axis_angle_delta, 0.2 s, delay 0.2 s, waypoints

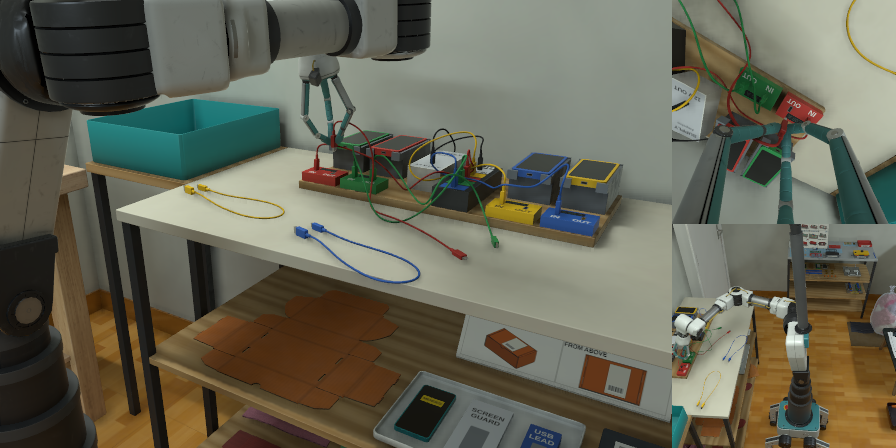R 729 -16 115, 30 -1 -95, 1 100 -1, 2, tips 0 -11 198, 6 4 199, -1 5 197. Base. Camera -305 -700 403, 78 51 -36, 55 -84 0

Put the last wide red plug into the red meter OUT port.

position: 0.0 0.1 -1.0; rotation: 0.33 -0.94 0.09 0.8; gripper: 4.3; thumb: 0.0 2.8 -1.2; index: -3.4 -2.1 -2.1; middle: 3.0 -2.1 -1.9
base: 0.0 0.0 0.0
